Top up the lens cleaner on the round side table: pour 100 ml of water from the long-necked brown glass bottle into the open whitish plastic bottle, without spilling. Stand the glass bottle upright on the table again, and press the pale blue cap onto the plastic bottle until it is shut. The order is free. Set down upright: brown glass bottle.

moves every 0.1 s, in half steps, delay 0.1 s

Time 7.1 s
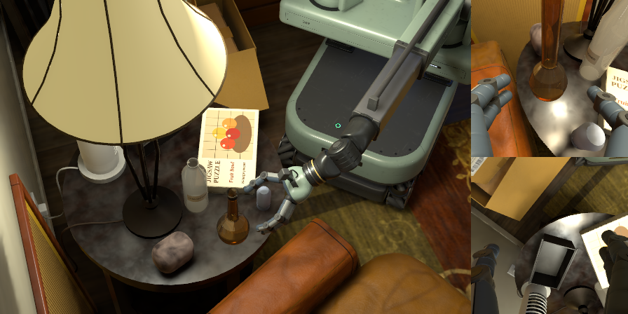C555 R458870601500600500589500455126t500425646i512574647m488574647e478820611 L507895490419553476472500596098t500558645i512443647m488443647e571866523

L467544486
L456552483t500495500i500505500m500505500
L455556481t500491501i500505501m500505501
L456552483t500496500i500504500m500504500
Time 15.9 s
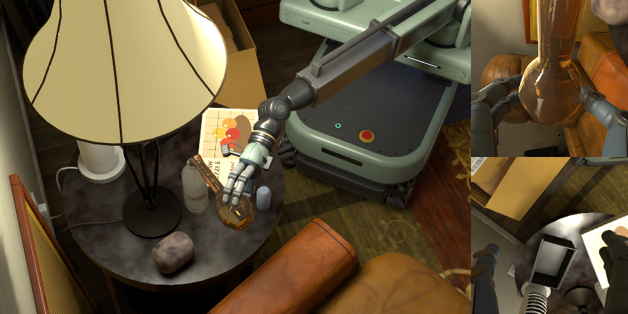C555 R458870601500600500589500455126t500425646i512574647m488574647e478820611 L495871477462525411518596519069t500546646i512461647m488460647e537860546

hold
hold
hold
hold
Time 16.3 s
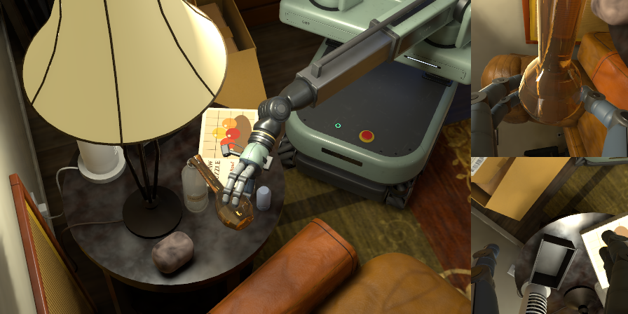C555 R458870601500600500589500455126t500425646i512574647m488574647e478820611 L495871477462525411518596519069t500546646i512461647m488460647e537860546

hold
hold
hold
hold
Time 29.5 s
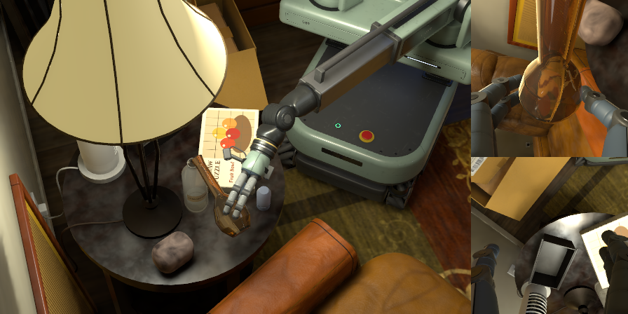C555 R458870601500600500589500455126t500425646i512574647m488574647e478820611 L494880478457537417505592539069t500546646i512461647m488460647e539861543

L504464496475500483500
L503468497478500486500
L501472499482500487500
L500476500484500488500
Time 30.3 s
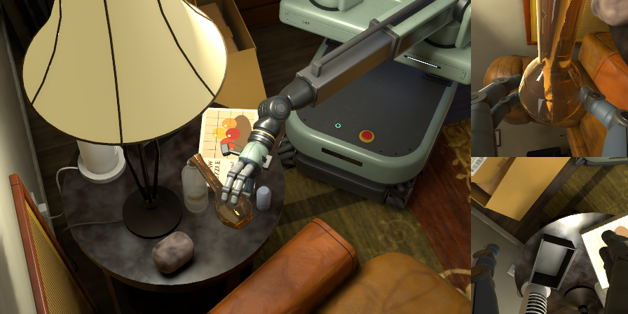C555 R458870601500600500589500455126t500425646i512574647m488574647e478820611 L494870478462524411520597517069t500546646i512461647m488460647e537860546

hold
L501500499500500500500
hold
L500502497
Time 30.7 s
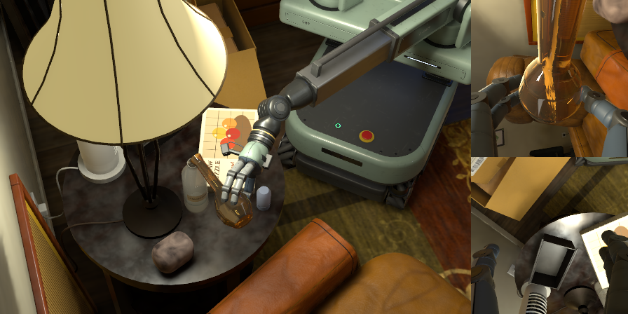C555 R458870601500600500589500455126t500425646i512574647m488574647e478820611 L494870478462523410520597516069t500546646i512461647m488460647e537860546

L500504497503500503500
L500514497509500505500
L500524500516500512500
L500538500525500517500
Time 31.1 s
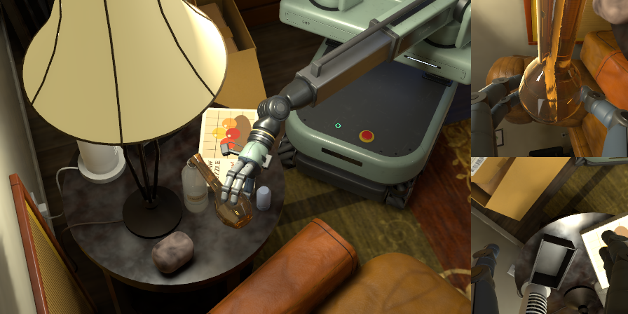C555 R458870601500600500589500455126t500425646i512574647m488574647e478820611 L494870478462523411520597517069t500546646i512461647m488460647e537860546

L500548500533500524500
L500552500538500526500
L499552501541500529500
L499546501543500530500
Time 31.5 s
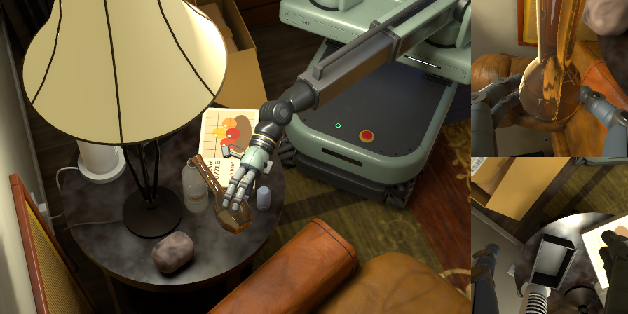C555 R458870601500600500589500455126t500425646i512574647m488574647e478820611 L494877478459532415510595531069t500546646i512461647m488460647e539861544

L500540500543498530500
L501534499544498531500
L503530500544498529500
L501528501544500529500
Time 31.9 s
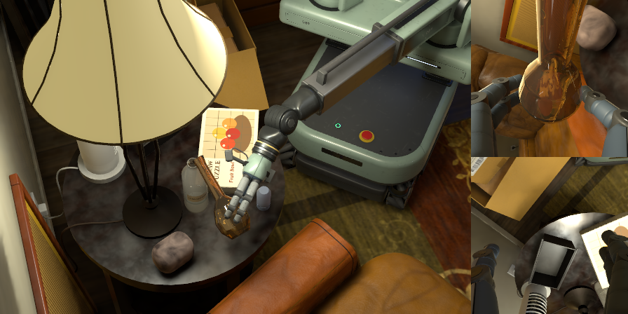C555 R458870601500600500589500455126t500425646i512574647m488574647e478820611 L494884478454544423495586551069t500546646i512461647m488460647e541861540

L503528503544500529500
L503528505544502529500
L503528508544502529500
L505528510544504529500
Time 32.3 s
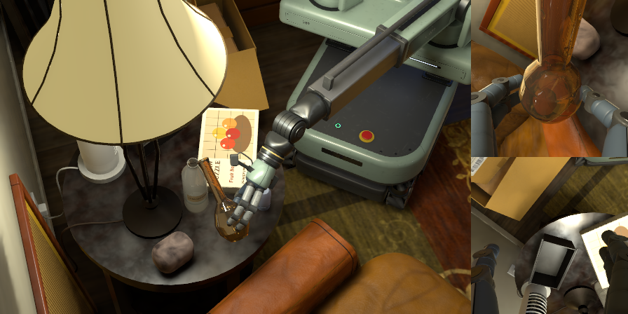C555 R458870601500600500589500455126t500425646i512574647m488574647e478820611 L493888479446553434483570570069t500546646i512461647m488460647e545860535

L505528510543504530500
L506528511543504530500
L508528509543504530500
L506528511544504529500
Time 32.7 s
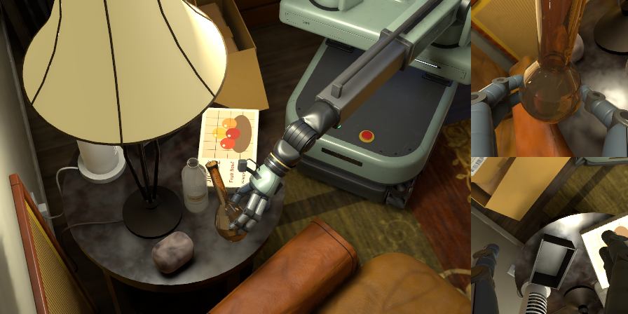C555 R458870601500600500589500455126t500425646i512574647m488574647e478820611 L494892481437557448475549584069t500546646i512461647m488460647e550861529

L508530509544504529500
L505534510544504529500
L505540510540504527500
L506546508535504523500
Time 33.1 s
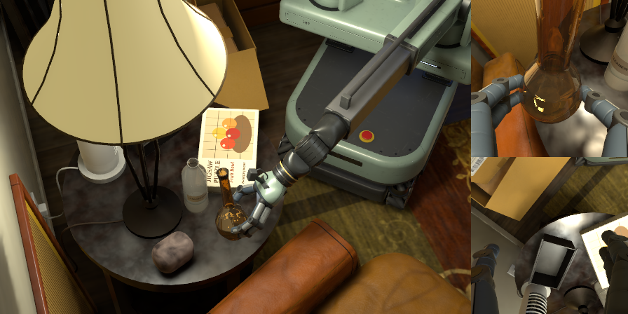C555 R458870601500600500589500455126t500425646i512574647m488574647e478820611 L494897484427558463472524593068t500546646i512461647m488460647e555865523

L505554510531504519500
L505554507522502514500
L503550505515502510500
L503540503
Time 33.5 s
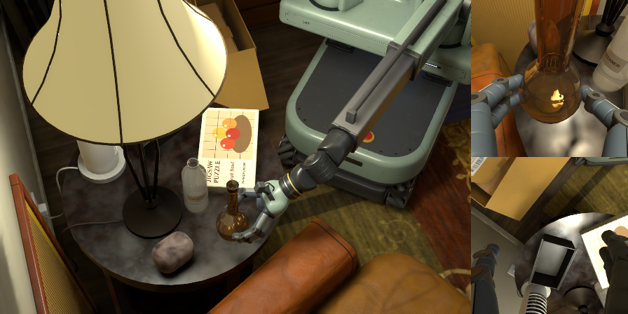C555 R458870601500600500589500455126t500425646i512574647m488574647e478820611 L495904485420554474472504596068t500546645i512461647m488460647e559873519

L503526500
L501516499
L501508499
hold
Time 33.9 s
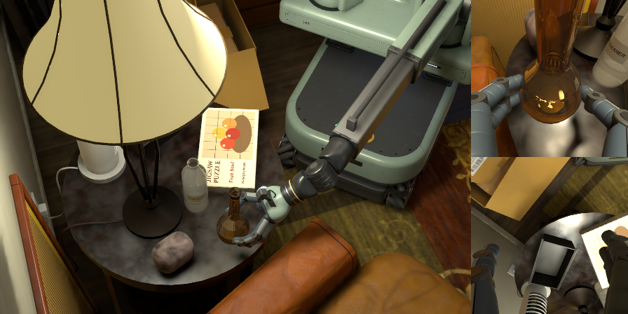C555 R458870601500600500589500455126t500425646i512574647m488574647e478820611 L495909486419553476472500596068t500545645i512461647m488459647e560878518

hold
L501506499t500473496i500518497m500519497
Lt500488500i500505500m500506500
Lt500504500i500490500m500491500
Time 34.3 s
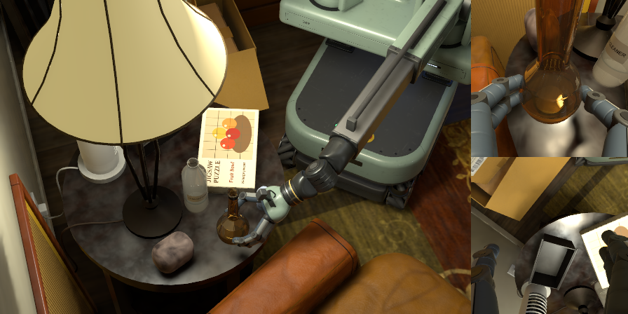C555 R458870601500600500589500455126t500425646i512574647m488574647e478820611 L495909486419553476472500596069t500545645i512460647m488459647e560878518

Lt500510500i500485500m500486500
Lt500512499i500484499m500485499
Li500491499m500491499
Lt500503500i500497500m500497500
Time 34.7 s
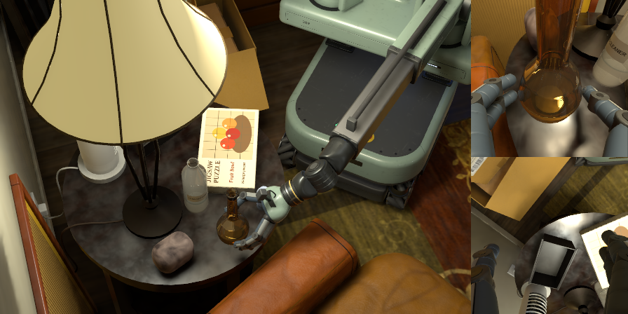C555 R458870601500600500589500455126t500425646i512574647m488574647e478820611 L495909486419553476472500596089t500554646i512447647m488447647e560878518

hold
Li500501500m500501500
Lt500499500
hold
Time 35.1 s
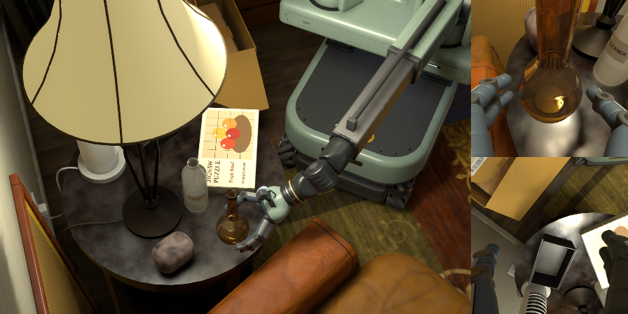C555 R458870601500600500589500455126t500425646i512574647m488574647e478820611 L495909486419553476472500596096t500557645i512444647m488444647e560878518

L501502499
L506500500
L510496501
L516494503
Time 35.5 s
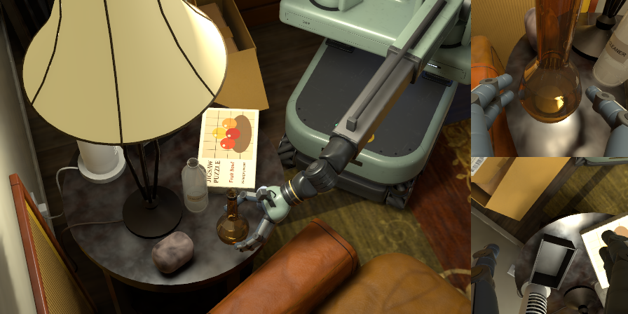C555 R458870601500600500589500455126t500425646i512574647m488574647e478820611 L495909486419553476472500596094t500556645i512445647m488445647e560878518

L523490504
L532484507
L542476510
L553472518501502499500t500489500i500512500m500512500
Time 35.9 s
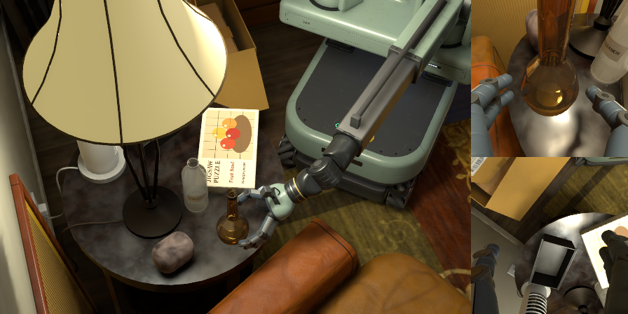C555 R458870601500600500589500455126t500425646i512574647m488574647e478820611 L498907487419553476472500596094t500556645i512445647m488445647e563877520

L562468526501508499500
L566468540501518499500t500490500i500512500m500512500
L567472551501528496500t500495500i500512500m500512500
L563480561501536496500t500496500i500505500m500505500
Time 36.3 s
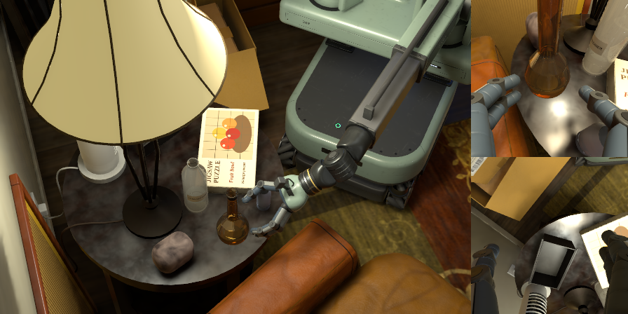C555 R458870601500600500589500455126t500425646i512574647m488574647e478820611 L506902491418553479475500597073t500546645i512456647m488456647e571872522

L558484567501542493500t500495500i500505500m500505500
L552488565501542493500t500493500i500503500m500503500
L544490558501540496500i500506499m500506499
L534494543501530496500t500496500i500502500m500502500
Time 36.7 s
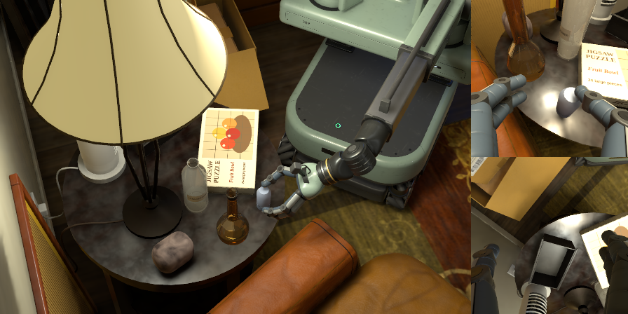C555 R458870601500600500589500455126t500425646i512574647m488574647e478820611 L516899501417556495495501600060t500540646i512463647m488463647e579868523

Lt500492499i500506499m500506499
Lt500499500i500499500m500499500
hold
hold
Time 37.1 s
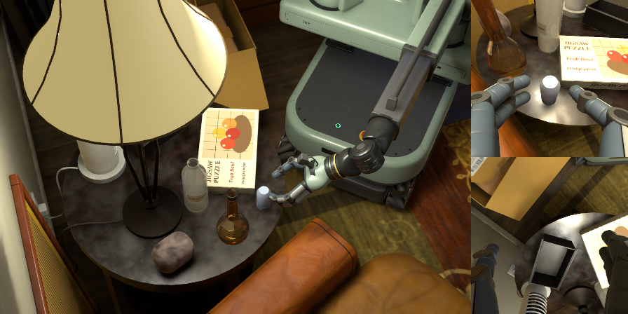C555 R458870601500600500589500455126t500425646i512574647m488574647e478820611 L520898507418558506508501600049t500534645i512468646m488468646e582866523

L501504499
hold
L499510499
L493520499
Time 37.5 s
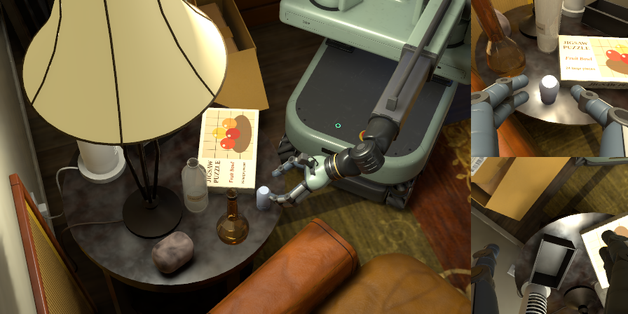C555 R458870601500600500589500455126t500425646i512574647m488574647e478820611 L520898507419558506508500600053t500536645i512466646m488465646e582866523

L484534499
L477546498
L474552499t500498499i500501500m500501500
L476552500t500489498i500508499m500508499
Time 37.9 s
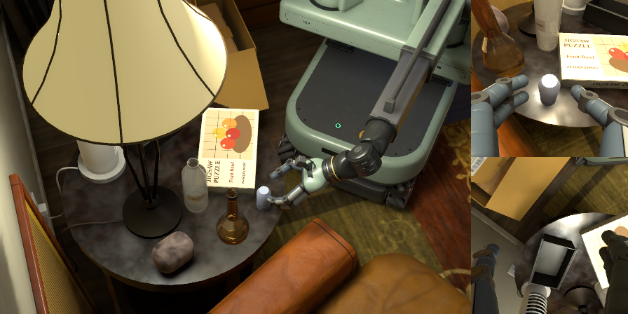C555 R458870601500600500589500455126t500425646i512574647m488574647e478820611 L518901507419558506508500600053t500536645i512466646m488465646e581869523

L480544501t500497500i500502500m500502500
L484536499t500489498i500509499m500509499
L490524499t500501501i500499501m500499501
Lt500493499i500505500m500505500
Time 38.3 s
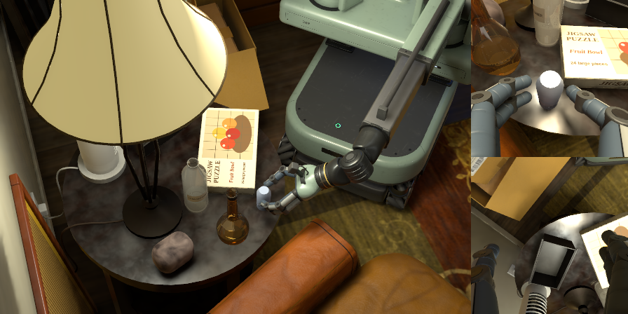C555 R458870601500600500589500455126t500425646i512574647m488574647e478820611 L515908507418558506508500600042t500529644i512470646m488470646e578875523

Lt500505502i500498501m500498501
L499506499t500504501
hold
hold
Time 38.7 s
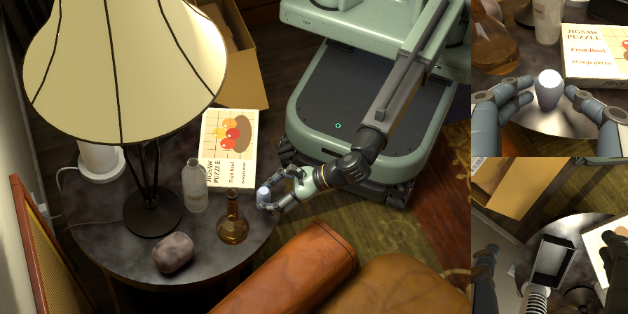C555 R458870601500600500589500455126t500425646i512574647m488574647e478820611 L514909508418558506508500600041t500529645i512471647m488471647e577876523

hold
hold
Lt500495500i500505500m500505500
hold
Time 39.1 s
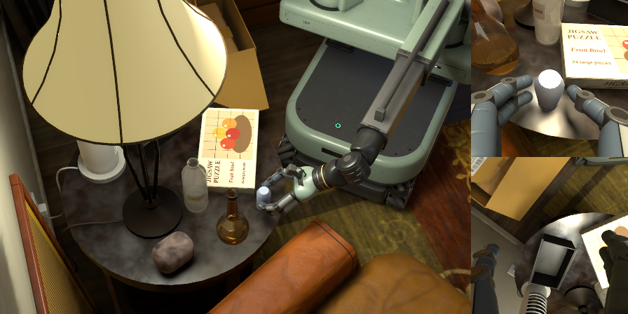C555 R458870601500600500589500455126t500425646i512574647m488574647e478820611 L514909508419558506508500600043t500531645i512470647m488470647e577876523

Lt500495500i500505500m500505500
Lt500495500i500505500m500505500
Lt500495500i500505500m500505500
Lt500501500i500501500m500505500
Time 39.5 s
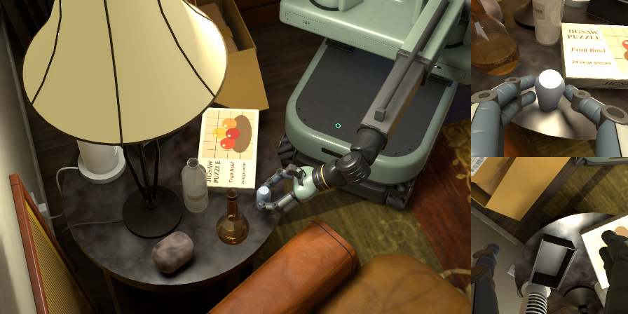C555 R458870601500600500589500455126t500425646i512574647m488574647e478820611 L514909508419558506508500600033t500525646i512475647m488476647e577876523

Lt500495499i500504499m500504499
Lt500484494i500511496m500510496
Lt500475490i500518494m500516494
Lt500474488i500520493m500519493
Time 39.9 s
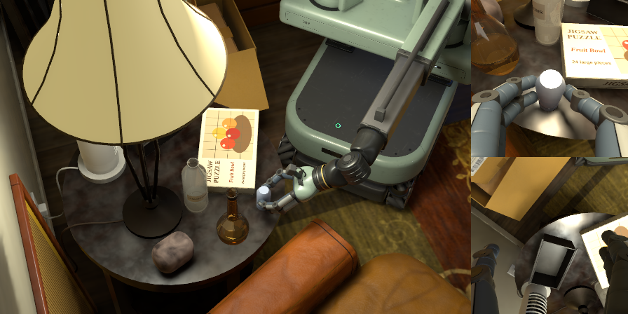C555 R458870601500600500589500455126t500425646i512574647m488574647e478820611 L514909508419558506508500600030t500524646i512477647m488478647e577876523

L501500499
L500486497t500475490i500520493
L497466497500498500500
L487438497500494500500
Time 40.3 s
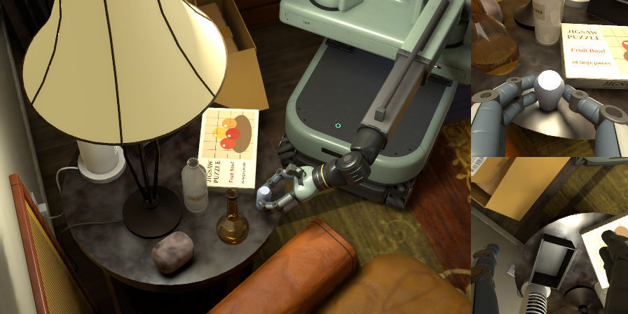C555 R458870601500600500589500455126t500425646i512574647m488574647e478820611 L514909508419558506508500600028t500522645i512477646m488478646e577875523

L476416494500488500500
L457400491500478500500
L441392488499470501500
L430388486499464501500
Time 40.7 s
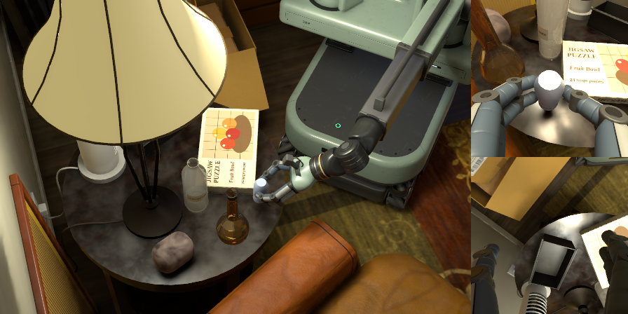C555 R458870601500600500589500455126t500425646i512574647m488574647e478820611 L511897507419558502503500600028t500522645i512477646m488478646e574866524

L423386485497462500500
L421384483497460500500
L420384485497460500500
L419390489499460501500
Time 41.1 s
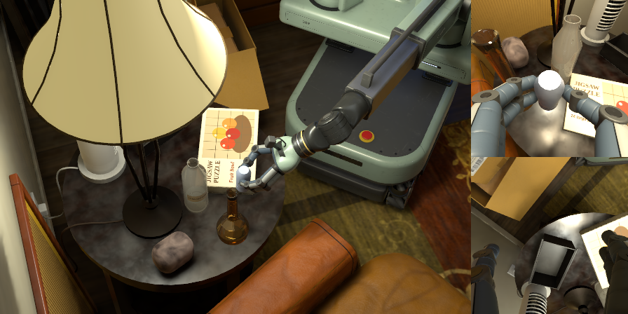C555 R458870601500600500589500455126t500425646i512574647m488574647e478820611 L499880504420558486484501599028t500522645i512477646m488478646e564850530

L416398495499462501500
L414418506499464501500
L415442518497470500500
L418468529497476500500
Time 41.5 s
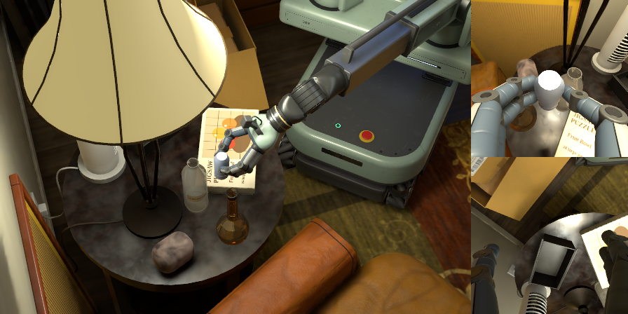C555 R458870601500600500589500455126t500425646i512574647m488574647e478820611 L487863503424558469464502593028t500522645i512477646m488478646e550836537

L424490534497480500500
L441504530499486501500
L457512524
L475512513
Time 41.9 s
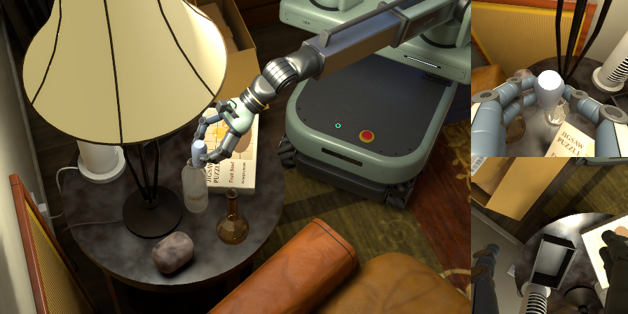C555 R458870601500600500589500455126t500425646i512574647m488574647e478820611 L475859508429558460453503588028t500522645i512477646m488478646e538832545

L488510505500498500500
hold
hold
hold
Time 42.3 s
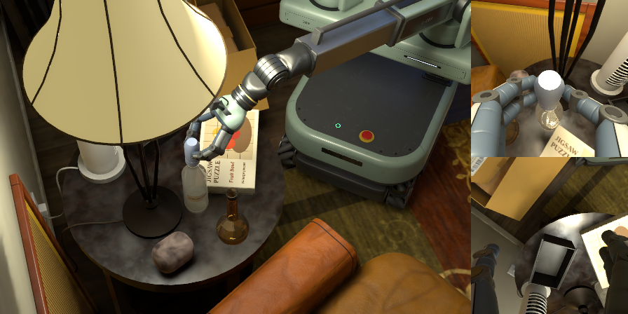C555 R458870601500600500589500455126t500425646i512574647m488574647e478820611 L471860510429557458451503587028t500522645i512477646m488478646e534833547

hold
L503508497503500500500
L503512497506500500500
L503516497508500500500
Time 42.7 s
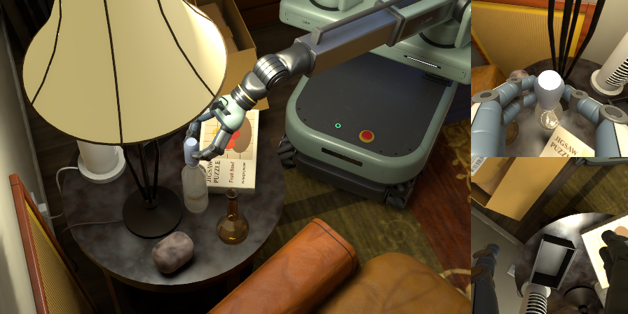C555 R458870601500600500589500455126t500425646i512574647m488574647e478820611 L471860510429557458451503587028t500522645i512477646m488478646e534834547

L503520497508500500500
L501522496
L501524496
L500526497
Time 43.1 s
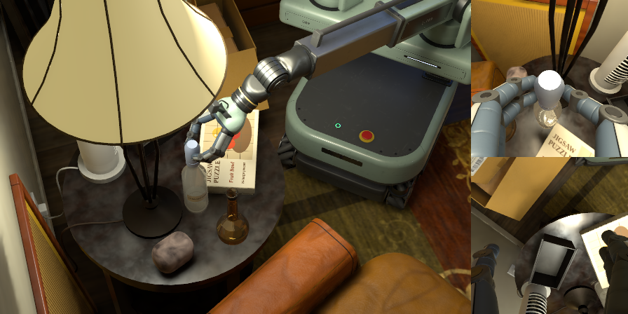C555 R458870601500600500589500455126t500425646i512574647m488574647e478820611 L472863510430559461451500587028t500522645i512477646m488478646e534835546

L500526497
L500526497
L500524497
L500526497
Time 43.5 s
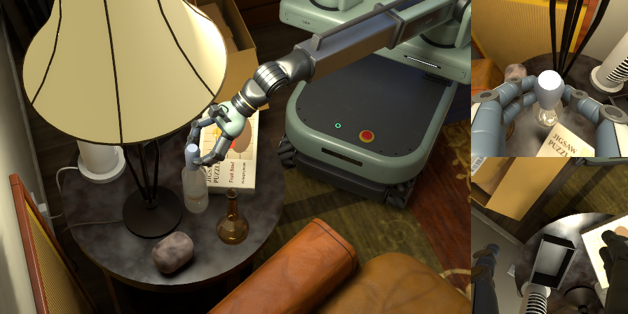C555 R458870601500600500589500455126t500425646i512574647m488574647e478820611 L472866510430559461451500587028t500522645i512477646m488478646e534837546

L500532497
L500536497
L498538496
L498538496
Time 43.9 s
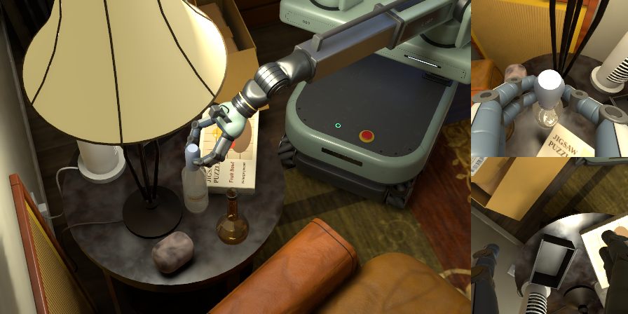C555 R459870601500600500589500455126t500425646i512574647m488574647e478820611 L472866510429558460451500587028t500522645i512477646m488478646e535839546

hold
hold
hold
L498526496
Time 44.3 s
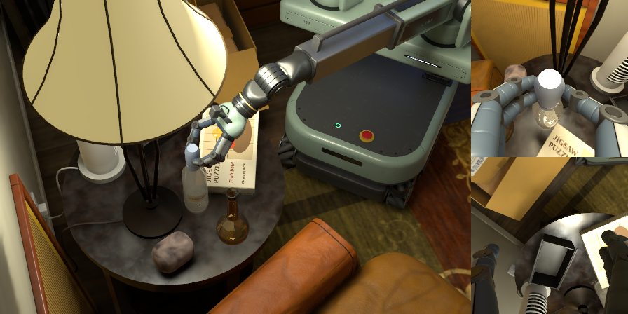C555 R459870601500600500589500455126t500425646i512574647m488574647e478820611 L472866510429557460451500587027t500522645i512477646m488478646e535839546

L500514497
L500502497
L501494499
L501492499
